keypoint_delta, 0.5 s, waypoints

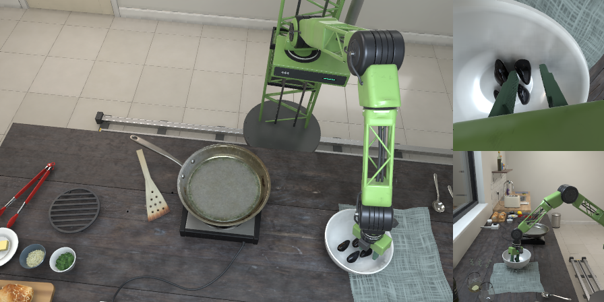R 513 1225 423, 23 97 -12, 61 -24 -75, 41. Base. Camera 1255, 2 83 56, 100 -3 0

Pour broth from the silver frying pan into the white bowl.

R487443507497501504502499497 B500500500
